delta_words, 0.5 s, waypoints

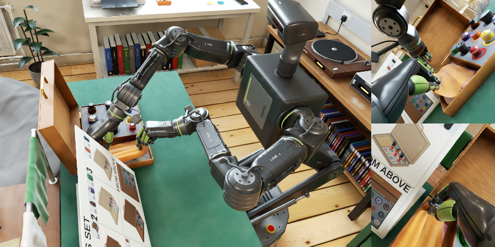R -218 785 647, -2 98 -20, -86 -11 -49, 0, tips 16 42 125, 24 50 126, 6 49 126, -10 43 56, -22 41 51. L -88 779 691, -50 83 -23, 86 51 -6, 0, tips 16 -43 126, 25 -51 126, 7 -50 127, -10 -43 56, -22 -42 51. Base. Camera 1635, 5 69 72, 100 -8 0

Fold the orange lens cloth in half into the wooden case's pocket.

R left 8 down 8 away 21 tipaway 5 ccw 2 tipleft 2t501516494i497492496m499493496r500500500l501499501 L left 8 down 8 away 24 tipaway 2 tipright 1t501481493i497510496m499510494r500500500l500500500 B500500500
